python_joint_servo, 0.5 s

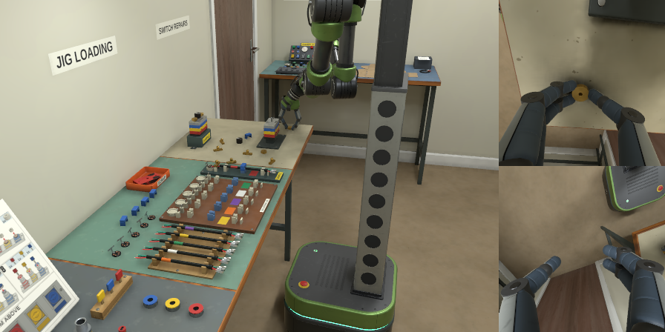R joints 69 -8 130 -22 -88 -151, 170 -568 178, 0 0 -100, 25 97 0, 62, tips 0 -40 145, 12 39 146, -12 39 147. L joints -71 30 53 -40 -74 -98, 332 -302 18, 0 0 -100, 100 5 0, 16, tips 0 17 145, 12 -16 147, -12 -16 146. Torso joints 704. Base. Camera -155 1704 743, 30 -86 -41, -95 -32 -2
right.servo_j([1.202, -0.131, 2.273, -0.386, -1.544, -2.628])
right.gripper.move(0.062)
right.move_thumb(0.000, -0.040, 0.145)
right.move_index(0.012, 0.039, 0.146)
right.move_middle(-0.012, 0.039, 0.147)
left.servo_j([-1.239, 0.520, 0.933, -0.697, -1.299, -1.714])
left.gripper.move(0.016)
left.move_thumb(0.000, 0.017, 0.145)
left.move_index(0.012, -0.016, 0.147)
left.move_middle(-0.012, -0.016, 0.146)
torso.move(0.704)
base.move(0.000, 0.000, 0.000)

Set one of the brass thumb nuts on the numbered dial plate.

right.gripper.move(0.063)
right.move_thumb(0.000, -0.041, 0.145)
right.move_middle(-0.012, 0.040, 0.147)
left.servo_j([-1.238, 0.502, 1.013, -0.687, -1.349, -1.752])
left.gripper.move(0.001)
left.move_thumb(0.000, 0.009, 0.142)
left.move_index(0.012, -0.009, 0.144)
left.move_middle(-0.012, -0.009, 0.144)
